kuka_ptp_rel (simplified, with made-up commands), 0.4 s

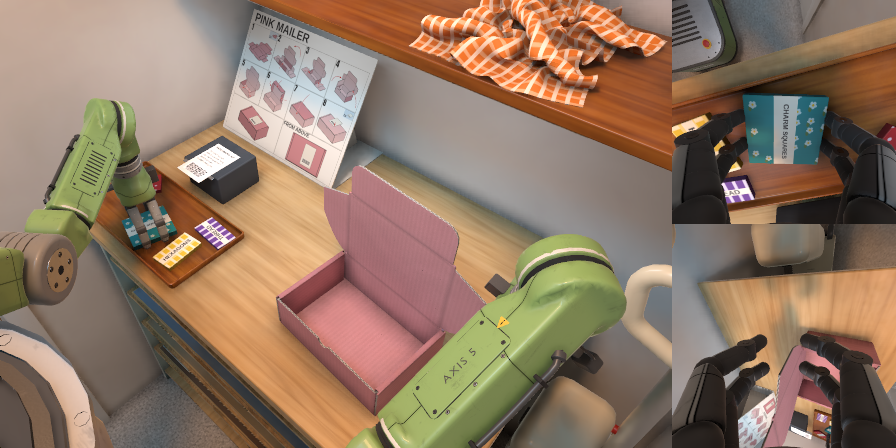R joints 12 -6 58 70 153 127 -49, 584 -226 991, 38 23 -90, -92 8 -37, 36, tips 18 -26 147, 18 26 146, -18 26 147, -18 -26 147. L joints 38 2 36 63 135 126 -8, 428 474 818, 0 0 -100, 26 96 0, 83, tips 18 50 147, 18 -49 146, -18 -49 146, -18 50 146. Torso joints 740. Base. Camera 147 -325 1580, 51 48 -71, 68 -73 0

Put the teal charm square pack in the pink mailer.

R: PTP_REL {A1 0.06, A2 -0.07, A3 0.03, A4 0.06, A5 0.03, A6 0.03, A7 -0.06}
L: PTP_REL {A1 -0.18, A2 -1.39, A3 4.01, A4 0.61, A5 -3.37, A6 5.33, A7 -3.46}
L: GRIP(67.1)
L: SET_thumb({thumb_x 0.0, thumb_y -4.2, thumb_z -0.6})
L: SET_index({index_x 0.0, index_y 4.0, index_z -1.4})
L: SET_middle({middle_x 0.0, middle_y 4.9, middle_z -1.5})
L: SET_ring({ring_x 0.0, ring_y -5.3, ring_z -1.5})
